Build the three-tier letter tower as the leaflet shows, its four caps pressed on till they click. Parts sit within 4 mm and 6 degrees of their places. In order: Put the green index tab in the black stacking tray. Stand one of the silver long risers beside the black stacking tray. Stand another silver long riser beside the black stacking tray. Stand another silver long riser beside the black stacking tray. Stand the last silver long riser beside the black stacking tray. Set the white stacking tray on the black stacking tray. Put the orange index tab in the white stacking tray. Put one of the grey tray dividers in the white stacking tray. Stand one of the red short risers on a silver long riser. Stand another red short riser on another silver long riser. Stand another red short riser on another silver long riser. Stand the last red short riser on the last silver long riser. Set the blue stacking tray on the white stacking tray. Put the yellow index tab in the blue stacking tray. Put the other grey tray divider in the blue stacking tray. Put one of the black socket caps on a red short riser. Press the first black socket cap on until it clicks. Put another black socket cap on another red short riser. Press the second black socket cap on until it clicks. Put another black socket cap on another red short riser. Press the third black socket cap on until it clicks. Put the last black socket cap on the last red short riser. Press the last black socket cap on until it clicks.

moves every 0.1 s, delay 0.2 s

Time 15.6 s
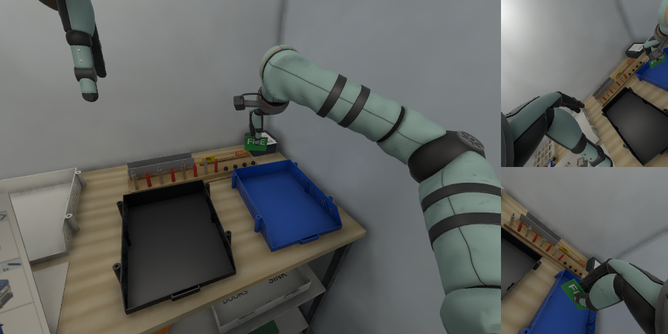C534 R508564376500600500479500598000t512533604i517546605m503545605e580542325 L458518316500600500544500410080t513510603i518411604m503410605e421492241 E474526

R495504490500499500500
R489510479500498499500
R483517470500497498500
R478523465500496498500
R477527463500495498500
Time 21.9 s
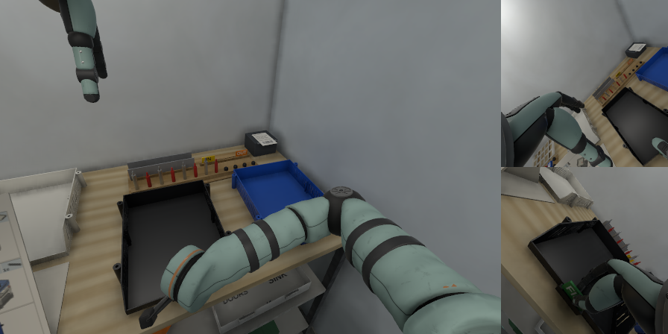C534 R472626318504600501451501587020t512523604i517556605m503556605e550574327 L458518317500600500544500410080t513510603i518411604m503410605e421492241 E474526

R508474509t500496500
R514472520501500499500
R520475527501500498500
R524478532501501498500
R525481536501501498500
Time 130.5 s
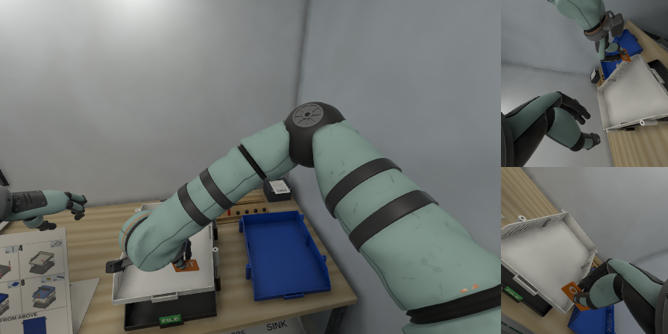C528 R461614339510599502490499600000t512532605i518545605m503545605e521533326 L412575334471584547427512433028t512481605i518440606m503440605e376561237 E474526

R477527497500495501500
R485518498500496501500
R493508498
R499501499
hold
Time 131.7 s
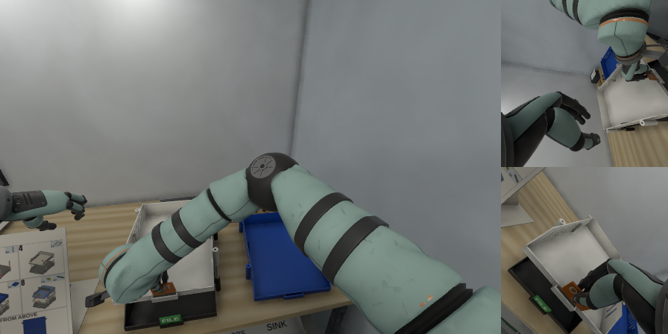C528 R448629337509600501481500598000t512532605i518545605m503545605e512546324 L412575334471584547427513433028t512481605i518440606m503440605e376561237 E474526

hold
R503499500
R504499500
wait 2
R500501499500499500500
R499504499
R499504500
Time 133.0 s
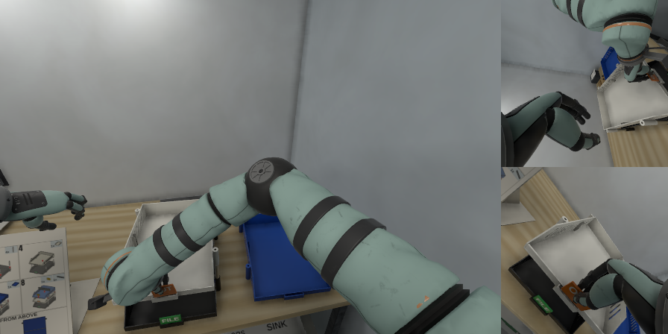C528 R448632338509600501481501598000t512532605i518545605m503545605e512548324 L412575334471584547427513433028t512481605i518440606m503440605e377561237 E474526

R500502500499499501500
R499501499498499501500
hold
hold
hold
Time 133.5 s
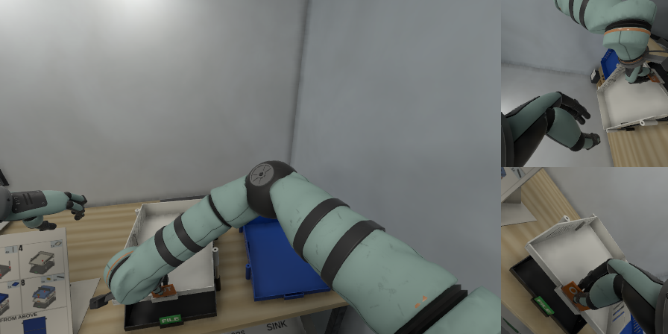C528 R447633339509600500480502598000t512532605i518545605m503545605e512550325 L412575334471584547427513433028t512481605i518440606m503440605e376561237 E474526

R502500500498499503500
R503502501497499506500
R504503501496499507500
R505504501496498507500
hold
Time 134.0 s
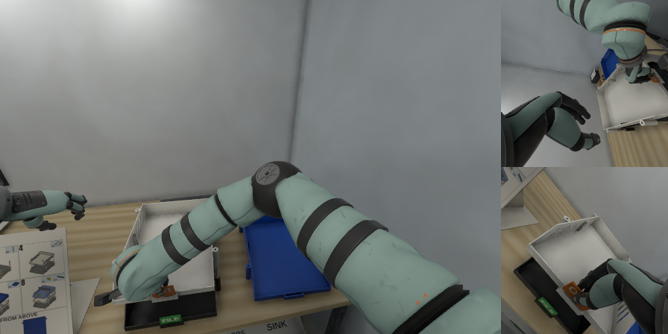C528 R447635339502600496478505598000t512532605i518545605m503545605e516551327 L412575334471584547427513433028t512481605i518440606m503440605e377561237 E474526

hold
R501499499
hold
hold
hold
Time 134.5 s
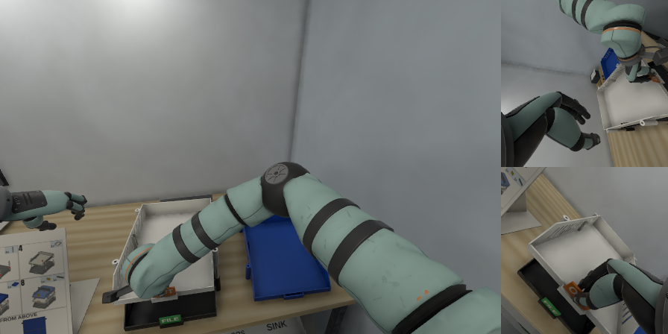C528 R448636339499600494477506597000t512532605i518545605m503545605e518552328 L412575334471584547427513433028t512481605i518440606m503440605e377561237 E474526

R502498500t499501499i500501500m500501500
R502497499t499500500i500501500
R502496499t500499500
Rt500499500
R501497500t500498500i500501500m500501500
R501496500t500498500i500503500m500502500
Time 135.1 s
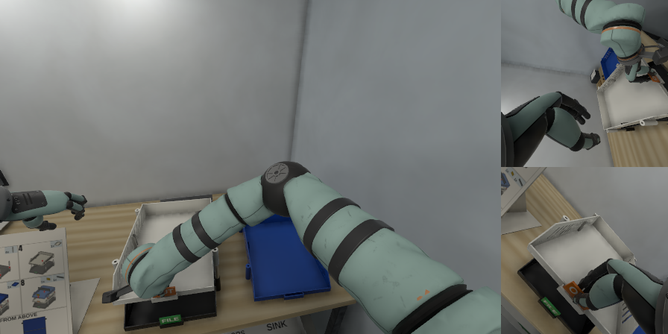C528 R448635339499600494477506597003t512531605i518547606m503546605e518551328 L412575334471584547427513433028t512481605i518440606m503440605e376561237 E474526

R501494499t500495500i500506500m500506500
R502492499t501491500i500510500m500511500
R502485499t501491500i500509500m500510500
R504478500
R513473505m501503500
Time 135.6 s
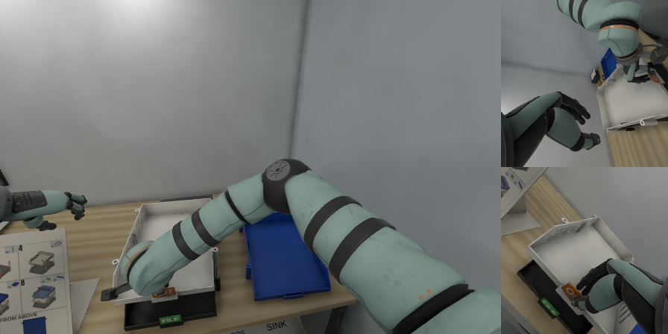C528 R448632339499600494477506597017t512524605i518554605m503554605e519549328 L412575334471584547427513433028t512481605i518440606m503440605e376561237 E474526

R524469511
R533469515
R538472517
R540475518
R539477517
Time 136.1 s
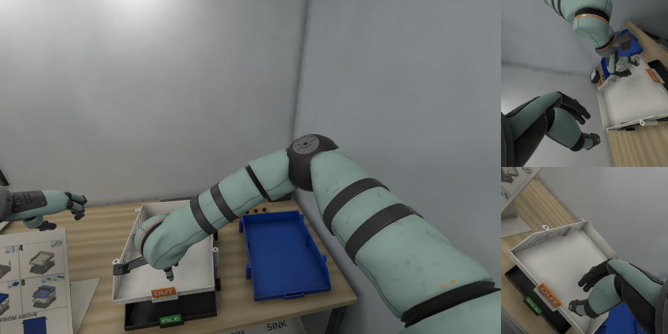C528 R459618344498600494477505597026t513520605i518558606m504559605e534537332 L412575334471584547427513433028t512481605i518440606m503440605e377561237 E474526

R532483514
R523489510
R512494505
hold
hold
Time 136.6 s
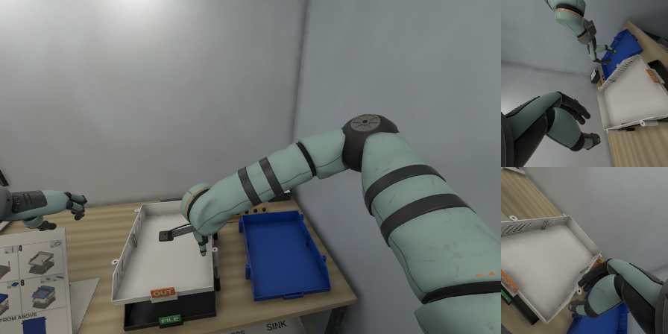C528 R475609352498600494477506597026t513520605i518558606m504559605e550533333 L412575334471584547427512433028t512481605i518440606m503440605e376561237 E474526

hold
hold
hold
B496501504
B485503515
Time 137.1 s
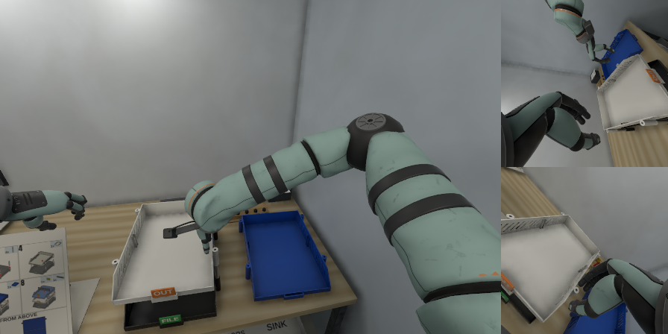C528 R475609352499600494477506597026t513520605i518558606m504559605e550533333 L412575334471584547427512433028t512481605i518440606m503440605e376561237 E474526

B471506529
B458508542
B449510550
B446510553
B448510552
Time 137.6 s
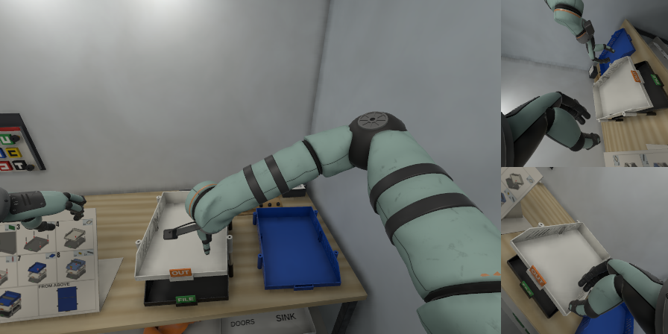C528 R476608351499600494477506597026t513520605i518558606m504559605e553532334 L413575333471583547427512433028t512481605i518440606m503440605e376561241 E474526

B456509545
B468506532
B483503517
B495500509
B501496513
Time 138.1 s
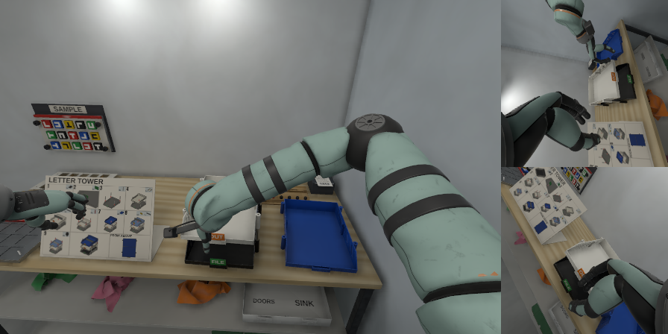C527 R475608354499600495477505597026t513520605i518558606m504559605e549533336 L412574336471583547427513433028t512481605i518440606m503440605e376561241 E474526

B503491524
B504486536
B505483547
B506480557
B507477565
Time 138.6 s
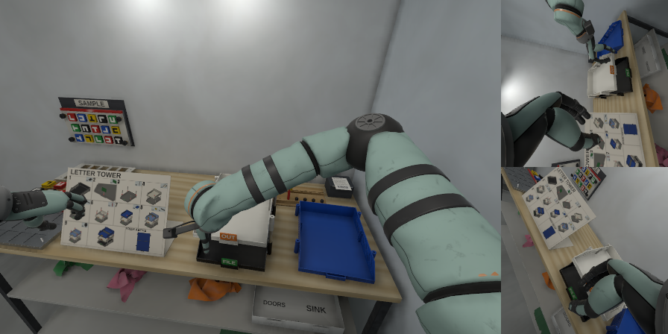C528 R475609352499600494477506597026t513520605i518558606m504559605e551533332 L412575334471584547427513433028t512481605i518440606m503440605e377561236 E474526

B507475571
B508473574
B508473576
R501498499 B508473576
B508474573
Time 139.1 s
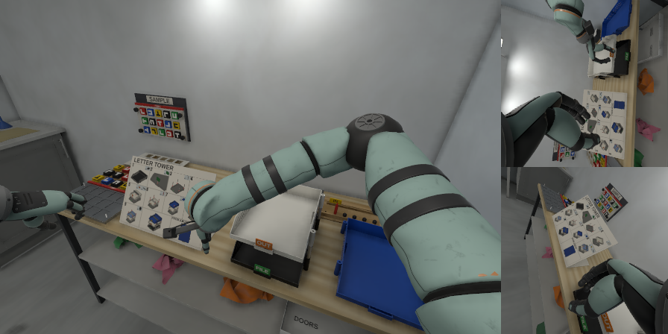C528 R475609352499600494477506597026t513520605i518558606m504559605e549533333 L412575334471584547427512433028t512481605i518440606m503440605e376561237 E474526

B507476567
B506479560
B505482552
B504485542
B503489531
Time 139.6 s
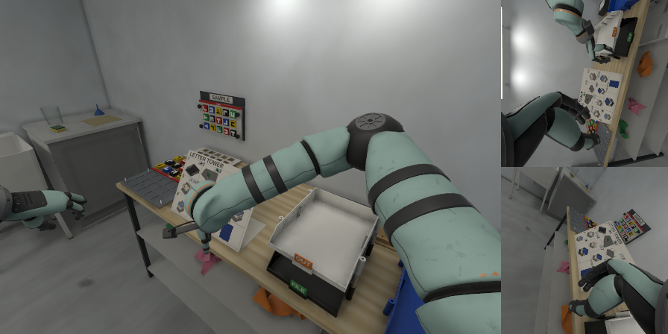C528 R475609352499600494477506597026t513520605i518558606m504559605e549533332 L412575334471584547427512433028t512481605i518440606m503440605e376561236 E474526

B502493518
B501496507
B501491506
B502480512
R504499501500500501500 B504467519
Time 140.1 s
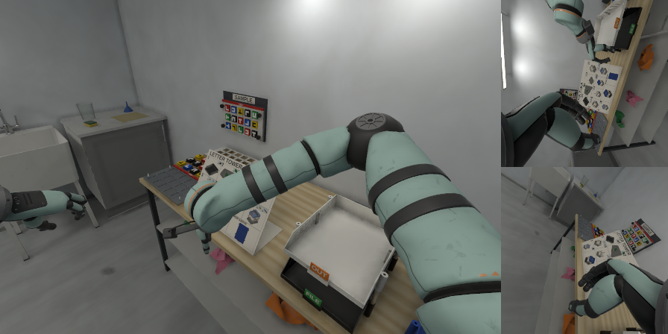C528 R475609352499600494477506597026t513520605i518558606m504559605e551533333 L413575334472584547427513433028t512481605i518440606m503440605e377561237 E474526

B506456525
B508448531
B509442535
B509438537
B509438536
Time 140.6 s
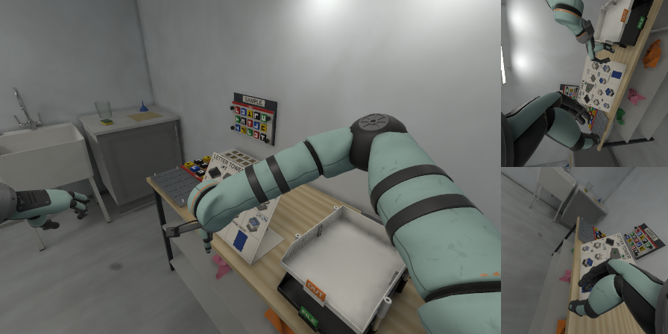C528 R475609353498600494477506597026t513520605i518558606m504559605e550533333 L413575335471584547427512433028t512481605i518440606m503440605e376561238 E474526

B509442535
B508448531
B507456526
B505466520
B503478513
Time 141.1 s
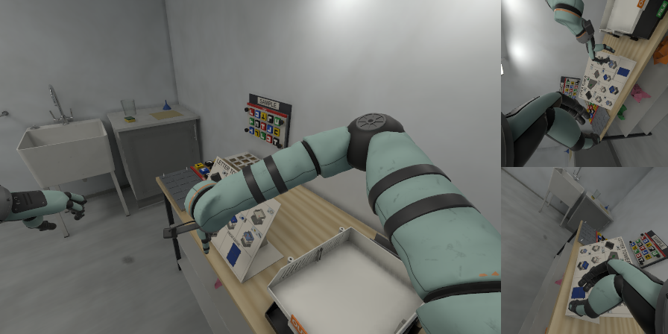C528 R474609352498600494477506597026t513520605i518558606m504559605e548533332 L412575334471584547427512433028t512481605i518440606m503440605e375561236 E474526

B501490506
hold
hold
hold
hold
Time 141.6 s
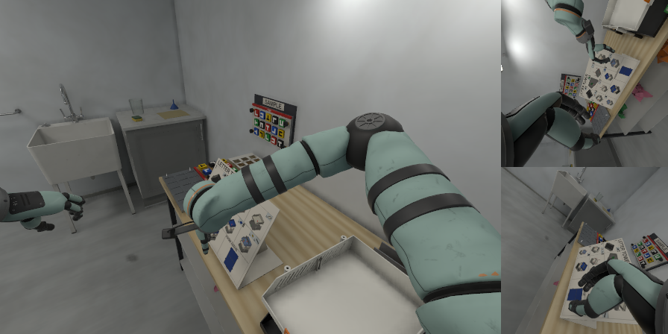C528 R475609352498600494477505597026t513520605i518558606m504559605e550533333 L412575334471584547427513433028t512481605i518440606m503440605e376561236 E474526

hold
hold
R501499499
hold
hold
